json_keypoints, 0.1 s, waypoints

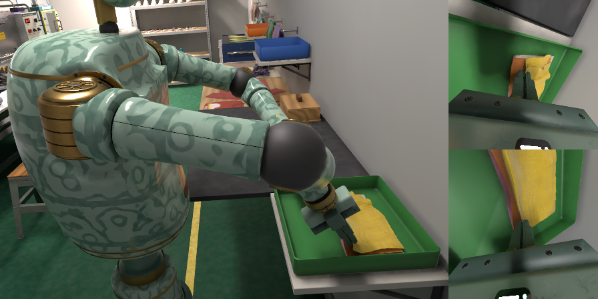R 519 -101 42, 52 0 -85, 85 0 52, 2. L 520 89 43, 53 0 -85, 85 0 53, 3. Base. Camera 260 -745 583, -2 91 -42, 100 -2 -7
{"right": {"points": [456.4, -101.1, 144.0, 509.7, -101.0, 35.9, 528.5, -101.0, 47.4]}, "left": {"points": [456.5, 89.5, 144.8, 529.6, 89.1, 48.9, 510.3, 89.2, 36.9]}, "base": [0.0, 0.0, 0.000]}

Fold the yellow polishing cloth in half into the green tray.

{"right": {"points": [454.3, -101.1, 143.9, 508.6, -100.9, 36.4, 525.6, -101.0, 46.9]}, "left": {"points": [450.6, 91.6, 144.8, 524.7, 91.2, 49.6, 503.2, 91.3, 36.2]}, "base": [0.1, -0.9, 0.000]}
